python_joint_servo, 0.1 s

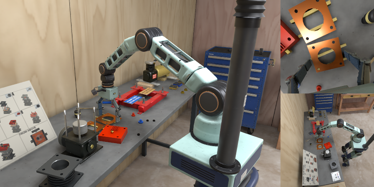R joints 3 57 -3 69 3 53 81, 653 -46 16, 0 0 -100, 100 6 0, 125. Torso joints 396. Base. Camera -294 757 605, 62 -70 -34, -74 -67 2
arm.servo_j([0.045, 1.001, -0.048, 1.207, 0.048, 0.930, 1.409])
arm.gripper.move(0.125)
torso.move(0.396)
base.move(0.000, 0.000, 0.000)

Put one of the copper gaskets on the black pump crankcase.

arm.servo_j([0.045, 1.008, -0.048, 1.198, 0.048, 0.935, 1.409])
arm.gripper.move(0.106)
